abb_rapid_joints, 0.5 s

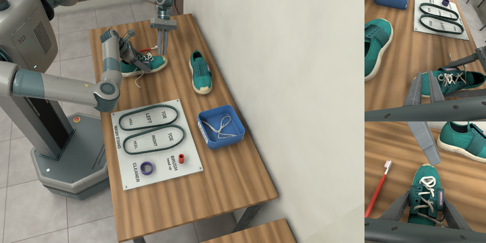R joints 68 -12 -96 101 -146 86 80, 465 291 35, 48 33 -81, 57 -82 -1, 79. L joints 32 64 -29 104 -78 78 -23, 543 337 92, 9 -63 -77, -77 -53 35, 16. Torso joints 703. Base. Camera 919 -734 1114, -13 55 -83, 97 25 1
T_ROB_R: MoveAbsJ [68.1,-12.4,-96.2,101.5,-146.3,86.4,80.3], vmax, fine, tool0;
T_ROB_R: g_MoveTo 79.1;
T_ROB_L: MoveAbsJ [32.5,63.5,-29.0,104.2,-77.7,78.4,-23.5], vmax, fine, tool0;
T_ROB_L: g_MoveTo 16.0;
Set_torso [702.7];
Set_base [0.0,0.0,0.0];

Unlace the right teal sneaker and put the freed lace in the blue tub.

T_ROB_R: MoveAbsJ [68.2,-12.6,-96.2,101.0,-145.7,86.4,79.8], vmax, fine, tool0;
T_ROB_R: g_MoveTo 70.3;
T_ROB_L: MoveAbsJ [30.9,67.5,-26.2,108.8,-73.9,79.8,-20.5], vmax, fine, tool0;
T_ROB_L: g_MoveTo 13.0;
